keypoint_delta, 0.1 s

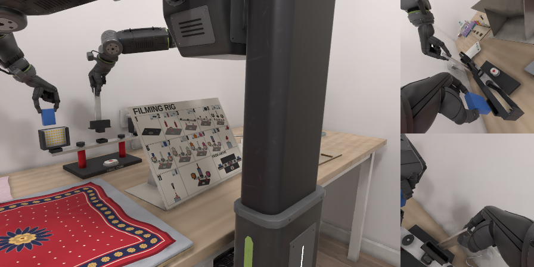R -389 72 1012, -3 100 3, -76 -4 65, 0, tips 16 29 104, 17 44 106, 5 38 53, -9 36 47, -18 35 43. L -510 118 886, -12 99 12, -65 1 -76, 21, tips 13 -16 105, 13 -61 106, 5 -38 53, -9 -35 47, -18 -36 43. Base. Camera 356, 0 22 98, 100 -1 0

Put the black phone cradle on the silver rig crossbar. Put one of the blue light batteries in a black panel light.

R500500500t502515494i500484493m500500500r500500500l500500500 L500500500510499511490500488t501484497i502516496m500500500r500500500l500500500 B500500500
